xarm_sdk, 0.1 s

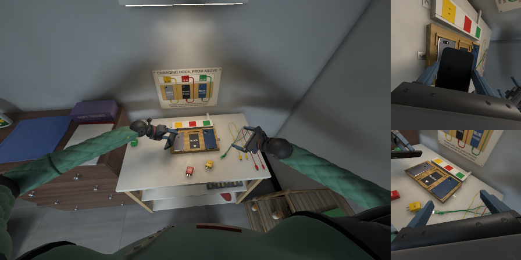R 566 -296 1004, 73 44 -52, 65 -67 35, 110. L 684 84 917, 24 -70 -67, -11 -71 70, 77. Base. Head -6 50. Camera 136 -9 1611, 64 -7 -77, -10 -99 0
right.set_servo_cartesian([565.8, -295.6, 1003.6, 145.7, -51.0, 71.9])
right.set_gripper_position(850)
left.set_servo_cartesian([683.6, 83.8, 916.9, 133.9, -14.6, 5.5])
left.set_gripper_position(592)
base.move(0.0, 0.0, 0.0)
head.move(-6.0, 50.0)

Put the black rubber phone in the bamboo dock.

right.set_servo_cartesian([566.1, -275.1, 1005.1, 127.8, -51.1, 95.9])
left.set_servo_cartesian([663.0, 50.5, 943.1, 118.4, -8.9, 4.9])
left.set_gripper_position(514)
base.move(0.1, 0.1, 0.0)
